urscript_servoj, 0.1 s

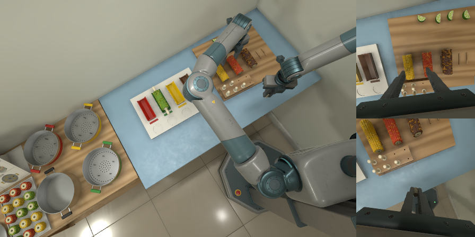R joints 135 4 -124 118 -54 50 105, 435 23 141, 0 0 -100, -32 -95 0, 14. L joints 105 25 -102 81 -76 87 67, 684 136 139, -1 0 -100, 21 -98 0, 70. Torso joints 618. Base. Camera 187 499 1086, 26 -1 -96, -27 -96 -7
servoj([2.3597, 0.0728, -2.1687, 2.0670, -0.9344, 0.8677, 1.8278]) # right
rq_move(227) # right
servoj([1.8341, 0.4341, -1.7790, 1.4193, -1.3191, 1.5195, 1.1642]) # left
rq_move(115) # left
set_torso([0.618])
set_base([0.000, 0.000, 0.0000])

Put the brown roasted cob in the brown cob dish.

servoj([2.3597, 0.0738, -2.1688, 2.0674, -0.9347, 0.8670, 1.8275]) # right
rq_move(255) # right
servoj([1.7982, 0.2522, -1.7654, 1.2785, -1.3262, 1.5016, 1.1992]) # left
set_base([0.000, 0.000, -0.0003])
